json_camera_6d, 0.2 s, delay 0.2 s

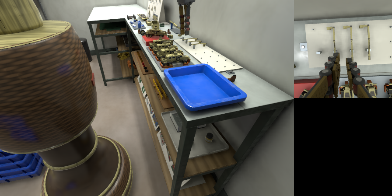R 197 -341 725, 18 75 64, 21 60 -77, 13. Base. Camera 1052, -4 -78 -62
{"arm": {"position": [0.197, -0.341, 0.725], "rotation": [0.961, -0.271, 0.052, 0.212, 0.605, -0.768], "gripper": 0.013}, "base": [0.000, 0.000, 0.000]}

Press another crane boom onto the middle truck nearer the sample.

{"arm": {"position": [0.262, -0.353, 0.756], "rotation": [0.959, -0.276, 0.059, 0.221, 0.602, -0.767], "gripper": 0.013}, "base": [0.000, 0.000, 0.000]}
